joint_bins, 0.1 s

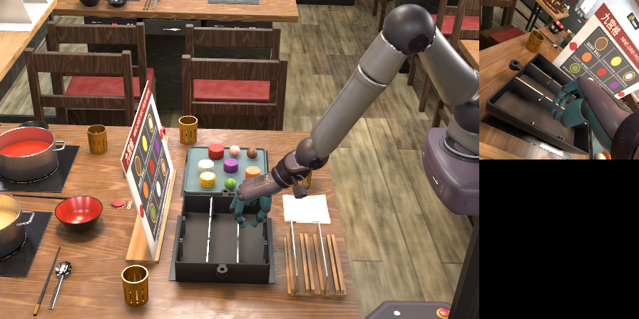R joints -27 48 -18 109 9 -17 11, 590 99 95, 12 -3 -99, 99 -1 12, 12, tips 15 33 124, 23 60 125, 6 61 125, -10 40 65, -21 38 58. Torso joints 698. Base. Camera 647 1340 1060, -2 -84 -54, -100 1 3

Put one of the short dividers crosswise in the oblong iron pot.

115 125 124 139 134 122 131 31 128 128 128 128 128 128 128 128 128 128 128 128 127 129 129 128 128 128 128
